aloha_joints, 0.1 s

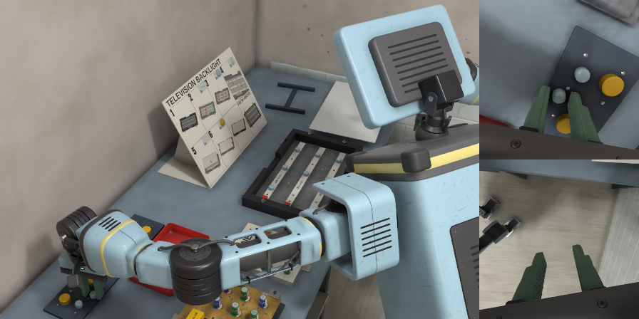R joints 114 55 -59 122 -85 112 8, 439 -261 143, 1 0 -100, 85 -52 1, 36. L joints 103 96 -77 67 95 -82 -68, 333 764 24, 1 1 -100, 63 78 1, 25. Torso joints 285. Base. Camera -576 804 1025, 74 -34 -59, -42 -91 1
[1.798, 1.676, -1.351, 1.167, 1.662, -1.432, -1.187, 0.23, 1.981, 0.954, -1.032, 2.123, -1.476, 1.953, 0.133, 0.33, 0.285, 0.000, 0.000, 0.000]

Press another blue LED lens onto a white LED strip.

[1.798, 1.677, -1.351, 1.168, 1.662, -1.433, -1.187, 0.23, 1.981, 0.954, -1.032, 2.123, -1.476, 1.953, 0.133, 0.33, 0.285, 0.000, 0.000, 0.000]
